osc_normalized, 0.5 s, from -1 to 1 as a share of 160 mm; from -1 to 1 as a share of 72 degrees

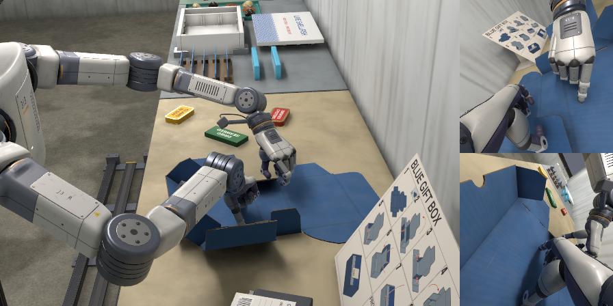R 580 -35 12, 27 -3 -96, 14 99 1, 75, tips 15 -15 122, 15 107 123, 6 44 74, -10 40 66, -22 39 59. L 679 58 36, 5 -13 -99, -42 90 -14, 29, tips 16 -17 106, 16 -77 107, 6 -44 74, -10 -41 66, -22 -39 59. Base. Camera 420 -1236 843, 10 87 -48, 99 -13 -4

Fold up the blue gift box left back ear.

[0.000, 0.000, 0.000, 0.000, 0.000, 0.000, -0.25, 0.000, 0.000, 0.000, 0.000, 0.000, 0.000, 0.000, 0.000, 0.000, 0.000, 0.000, 0.000, 0.000, 0.000, 0.000, 0.010, -0.076, 0.035, -0.002, -0.002, -0.008, 0.38, -0.001, 0.006, 0.002, 0.000, 0.000, 0.000, 0.000, 0.000, 0.000, 0.000, 0.000, 0.000, 0.000, 0.000, 0.000, 0.000, 0.001, 0.001]
